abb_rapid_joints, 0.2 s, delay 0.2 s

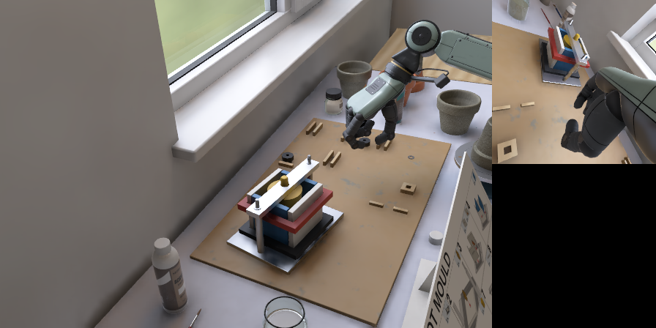R joints 11 -5 107 29 -79 -51, 501 28 866, 0 1 -100, 76 65 1, 13, tips 22 33 128, 23 79 131, 8 53 89, -13 49 79. Torso joints 753. Camera 320 1020 1478, 38 -75 -55, -91 -41 -7
MoveAbsJ [11.2,-4.8,107.1,29.0,-78.5,-51.2], vmax, fine, tool0;
g_MoveTo 13.4;
Set_thumb [22.2,33.3,128.5];
Set_index [23.3,78.8,130.6];
Set_middle [7.9,52.6,89.2];
Set_ring [-13.3,48.9,79.1];
Set_torso [752.8];

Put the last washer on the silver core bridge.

MoveAbsJ [27.4,-5.5,101.5,34.5,-83.4,-70.7], vmax, fine, tool0;
g_MoveTo 13.5;
Set_thumb [22.2,33.4,128.9];
Set_index [23.4,78.0,130.5];
Set_middle [7.9,52.7,89.1];
Set_ring [-13.3,48.7,78.6];
